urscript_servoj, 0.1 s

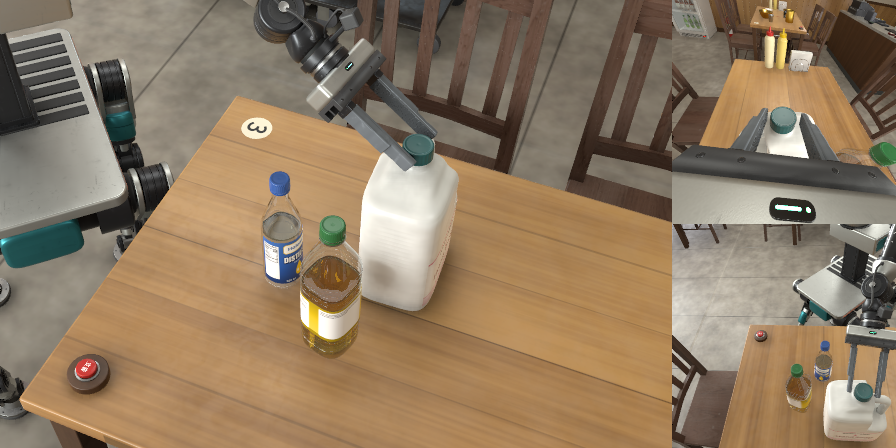R joints -63 62 -34 75 -35 -13 -116, 643 560 283, 69 51 -52, 60 -80 0, 60. Torso joints 277. Camera 1453 68 1205, -59 27 -76, 39 92 2
servoj([-1.1076, 1.0872, -0.5867, 1.3064, -0.6088, -0.2271, -2.0259])
rq_move(136)
set_torso([0.277])

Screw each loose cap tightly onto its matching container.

servoj([-0.9353, 1.0440, -0.4211, 1.3010, -0.8883, -0.3831, -2.0439])
